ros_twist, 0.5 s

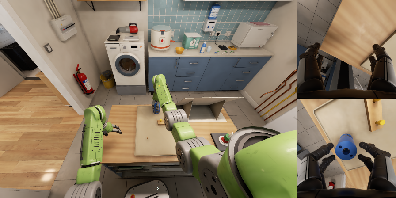R 647 -241 959, 0 0 -100, -83 56 0, 64, tips 18 -40 147, 18 40 147, -18 39 146, -18 -40 146. L 455 151 979, 0 0 -100, 31 -95 0, 126, tips 18 74 147, 18 -74 147, -18 -74 147, -18 74 147. Base. Camera 111 -21 1648, 66 -18 -73, -26 -97 0

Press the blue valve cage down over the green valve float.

right_twist: {linear: {x: 0.001, y: 0.000, z: -0.020}, angular: {x: 0.00, y: 0.00, z: 0.00}}
right_gripper: {position: 0.064}
right_thumb: {thumb_x: 0.000, thumb_y: 0.000, thumb_z: 0.000}
right_index: {index_x: 0.000, index_y: 0.000, index_z: 0.000}
right_middle: {middle_x: 0.000, middle_y: 0.000, middle_z: 0.000}
right_ring: {ring_x: 0.000, ring_y: 0.000, ring_z: 0.000}
left_twist: {linear: {x: 0.000, y: 0.000, z: 0.000}, angular: {x: 0.00, y: 0.00, z: 0.00}}
left_gripper: {position: 0.126}
left_thumb: {thumb_x: 0.000, thumb_y: 0.000, thumb_z: 0.000}
left_index: {index_x: 0.000, index_y: 0.000, index_z: 0.000}
left_middle: {middle_x: 0.000, middle_y: 0.000, middle_z: 0.000}
left_ring: {ring_x: 0.000, ring_y: 0.000, ring_z: 0.000}
cmd_vel: {linear: {x: 0.000, y: 0.000}, angular: {z: 0.000}}
